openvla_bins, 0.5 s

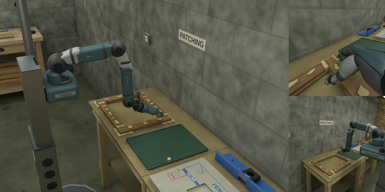R 80 117 1981, 38 33 87, 85 24 -46, 65, tips 15 0 125, 16 96 126, 4 63 116. Base. Camera 1073, 0 -89 -46

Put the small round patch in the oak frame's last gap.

128 128 127 128 128 128 249 128 131 129 130 124 128 129 128 128 128 128 128
